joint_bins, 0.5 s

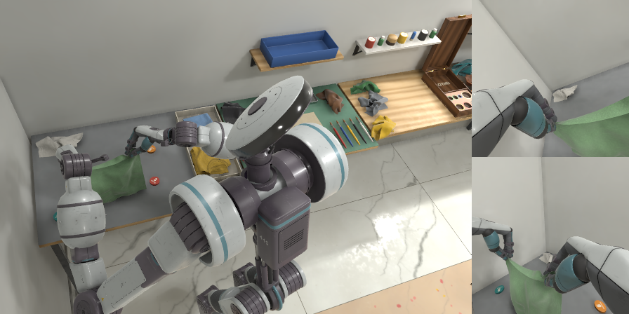R joints 50 25 -55 123 18 -63 72, 586 158 251, 9 61 -79, 97 14 22, 0, tips 23 54 153, 31 68 156, 5 58 153. L joints 24 38 2 124 28 -83 23, 632 375 241, 16 1 -99, -98 -8 -16, 0, tips 20 -50 153, 30 -64 155, 4 -58 153. Torso joints 523. Base. Camera -381 511 1531, 45 -42 -78, -58 -81 10

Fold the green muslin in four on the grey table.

135 131 127 94 145 158 112 1 128 128 128 128 128 128 128 128 128 149 118 106 93 122 142 118 0 128 128 128 128 128 128 128 128 128 128 128 128 128
